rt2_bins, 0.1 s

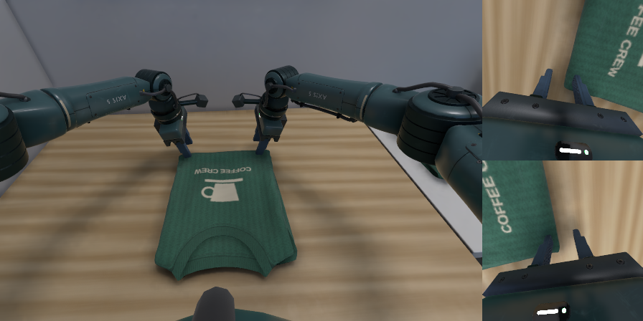R 647 -106 39, 19 18 -97, 98 2 19, 40. L 650 97 40, 17 -19 -97, -98 1 -18, 40. Base. Head -5 42. Camera 112 -7 464, 74 -7 -67, -9 -100 0

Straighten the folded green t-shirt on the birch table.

0 127 128 135 128 128 128 162 127 128 135 128 129 128 163 128 128 128 128 128
